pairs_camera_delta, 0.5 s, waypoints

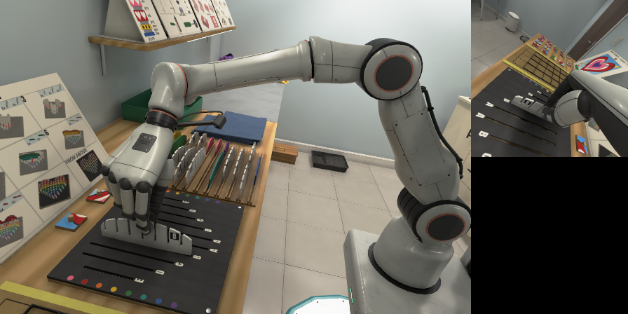R -177 133 585, -13 91 39, -27 34 -90, 0, tips 22 57 177, 24 77 178, 9 64 89, -15 61 79, -31 59 72. Base. Camera 1302, 12 -88 -46

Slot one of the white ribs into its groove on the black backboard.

position x=+2 y=+6 z=+2 rotation rx=+0.2 ry=-0.4 rz=+0.9 thumb thumb_x=-1 thumb_y=+0 thumb_z=+0 index index_x=+0 index_y=-1 index_z=+0 middle middle_x=+0 middle_y=+0 middle_z=+0 ring ring_x=+0 ring_y=+0 ring_z=+0 little little_x=+1 little_y=-1 little_z=+1 | base forward=+0 left=+0 turn_left=+0.0
